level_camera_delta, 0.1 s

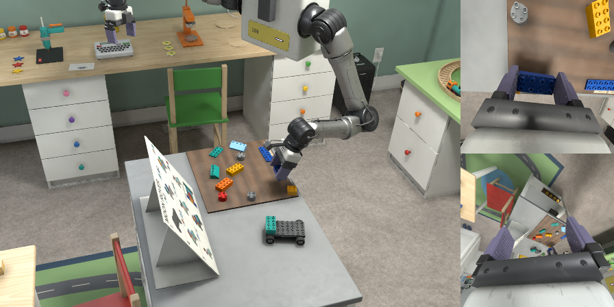R -396 769 1778, 3 99 -11, 52 8 85, 94. L 187 1118 1425, -40 91 -8, -20 0 98, 62. Base. Camera 1206, 1 59 81, 100 -1 0

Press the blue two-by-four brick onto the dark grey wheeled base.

R500500500 L504495447499507501490 B500500500
